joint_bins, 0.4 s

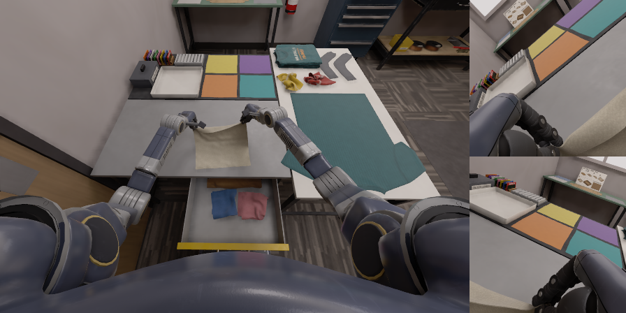R joints 20 42 -56 61 37 -37 24, 658 -43 922, 12 39 -91, 98 11 18, 0, tips 16 38 125, 25 46 124, 7 49 126, -10 43 56, -22 42 51. L joints 32 35 -50 66 15 -43 14, 649 211 883, 17 -1 -99, -98 5 -17, 0, tips 15 -41 125, 25 -50 126, 7 -50 125, -10 -43 56, -22 -42 51. Torso joints 687. Base. Head 0 60. Camera 101 0 1531, 50 0 -87, 0 -100 0

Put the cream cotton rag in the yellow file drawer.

137 124 118 138 124 126 129 0 128 128 128 128 128 128 128 128 128 128 128 128 128 128 128 129 122 128 136 122 118 133 0 128 128 128 128 128 128 128 128 128 128 128 128 128 128 128 128 128 128 128 128 128
